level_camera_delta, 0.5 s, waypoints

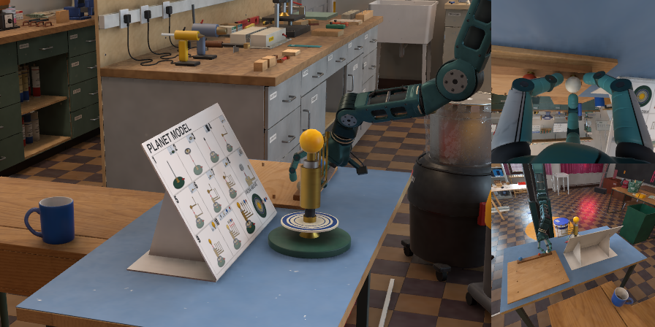R 146 600 1967, -61 79 9, -51 -30 -80, 38, tips 0 -27 152, 24 14 152, -24 14 152. Base. Camera 647, 0 27 96, 100 0 0

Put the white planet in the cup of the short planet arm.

R500501500500500500471t500511500i489494500m511493500 B500500500
